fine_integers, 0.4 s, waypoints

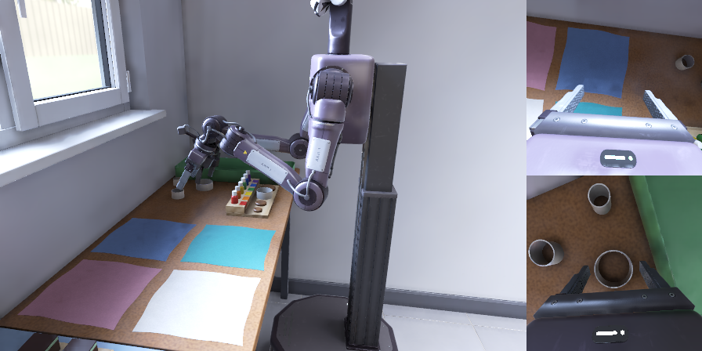R 597 -228 49, 30 -9 -95, -28 -96 0, 92. L 528 171 185, 50 -1 -87, 0 -100 1, 110. Base. Camera 109 1301 606, 14 -94 -33, -99 -15 1
59684,-22756,4910,30266,-4265,4831,9182,52838,17128,18536,30290,-38,8055,11000,0,0,0

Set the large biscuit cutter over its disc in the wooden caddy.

59695,-22729,2321,30265,-4268,4850,9182,52838,17102,18538,30293,-40,8063,11000,4,-2,0
